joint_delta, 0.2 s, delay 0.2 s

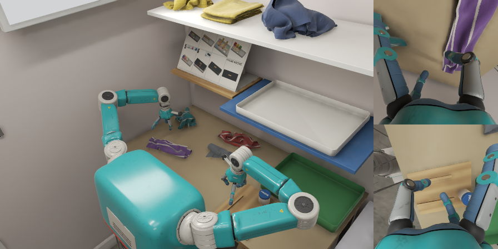R joints 88 62 -61 129 -82 79 -37, 368 -127 140, 9 26 -96, 58 -80 -16, 30, tips 0 -22 123, 96 0 108, 0 22 124, -96 0 109. L joints 101 88 -98 97 -79 78 -85, 483 454 114, 7 7 -100, -37 -92 -9, 50, tips 0 32 124, 96 0 108, 0 -31 123, -96 0 108. Torso joints 305. Base. Camera -340 -722 1153, 51 62 -59, 73 -68 -8

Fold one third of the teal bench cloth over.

R501500500500501501500499t500500500i500500500m500500500r500500500 L507480488485490468342501t500500500i500500500m500500500r500500500
